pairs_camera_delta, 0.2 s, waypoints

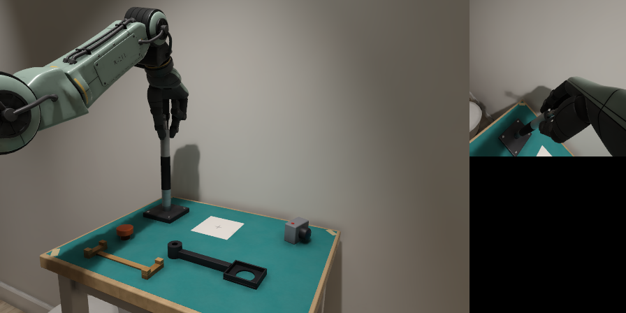R -179 -64 801, -3 98 22, 20 -21 96, 14, tips 19 39 148, 31 73 150, 7 71 149, -14 51 68. Camera 347, 3 -98 -22

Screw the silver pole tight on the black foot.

position x=-1 y=-1 z=-1 rotation rx=-0.4 ry=+15.7 rz=+3.0 grip=-14 thumb thumb_x=+4 thumb_y=+18 thumb_z=-6 index index_x=-2 index_y=-11 index_z=-3 middle middle_x=+0 middle_y=-6 middle_z=-3 ring ring_x=+0 ring_y=+1 ring_z=+0
